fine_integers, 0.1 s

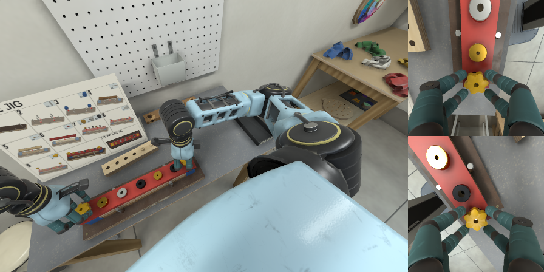R 320 -143 104, 0 0 -100, 75 -67 0, 30, tips 18 -23 130, 19 23 131, -19 21 131, -19 -20 130. L 391 190 104, 0 0 -100, -99 17 0, 28, tips 19 22 131, 19 -23 131, -19 -21 131, -19 23 131. Base. Camera 108 -47 577, 43 -37 -82, -64 -76 0
31999,-14306,10386,28670,12834,80,3006,1840,-2345,13013,1857,2281,13071,-1857,2092,13059,-1857,-1961,13047,39088,18999,10377,-20181,24008,15,2805,1941,2158,13060,1857,-2267,13098,-1857,-2127,13086,-1857,2269,13079,0,0,0

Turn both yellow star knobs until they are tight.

32058,-14199,12724,28675,12858,106,3164,1840,-2386,13010,1857,2331,13059,-1857,2202,13055,-1857,-2049,13029,39108,19145,12647,-20135,24048,44,3769,1878,2715,13088,1857,-2669,13143,-1857,-2756,13115,-1857,2633,13089,6,2,1
